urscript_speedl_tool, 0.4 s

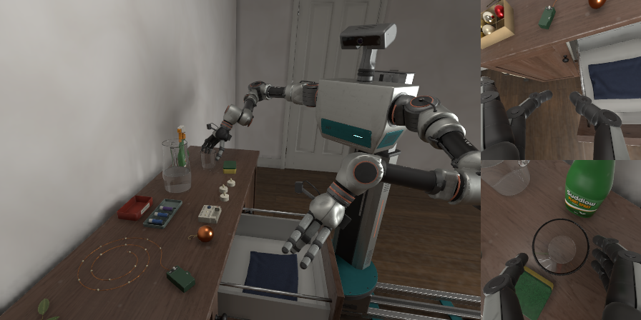R -138 467 1252, -45 84 -29, -55 0 84, 104, tips 0 -64 145, 23 58 147, 0 59 147, -23 58 147. L 147 427 519, -56 82 -11, 32 33 89, 26, tips 0 23 145, 23 -101 131, 0 -21 146, -23 -103 129. Base. Camera 1343, 1 37 93, 100 -2 0

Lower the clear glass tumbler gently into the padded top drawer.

speedl(in_tool([0.001, 0.001, 0.053, 0.00, 0.00, 0.00]), a=5) # right
rq_move(55) # right
set_thumb([0.000, 0.009, 0.000]) # right
set_index([0.000, -0.005, -0.001]) # right
set_middle([0.000, -0.004, 0.000]) # right
set_ring([0.000, -0.004, 0.000]) # right
speedl(in_tool([0.000, 0.000, 0.000, 0.00, 0.00, 0.00]), a=5) # left
rq_move(202) # left
set_thumb([0.000, 0.000, 0.000]) # left
set_index([0.000, 0.000, 0.000]) # left
set_middle([0.000, 0.000, 0.000]) # left
set_ring([0.000, 0.000, 0.000]) # left
set_base([0.000, 0.000, 0.000])
